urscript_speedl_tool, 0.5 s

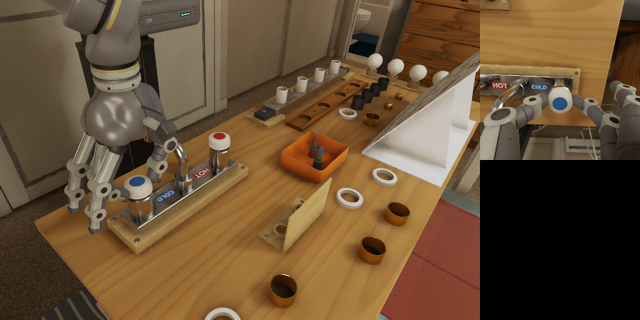R -155 357 409, 0 100 0, -66 0 -75, 37, tips 0 -31 174, 30 94 176, 0 30 177, -30 95 176. Base. Camera 468, 3 60 80, 100 -4 0

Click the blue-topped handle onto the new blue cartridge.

speedl(in_tool([0.002, 0.000, 0.001, -0.01, 0.00, 0.02]), a=5)
rq_move(179)
set_thumb([0.000, -0.087, 0.036])
set_index([0.000, 0.000, 0.000])
set_middle([0.000, 0.120, 0.065])
set_ring([0.000, 0.000, 0.000])
set_base([0.000, 0.000, 0.000])
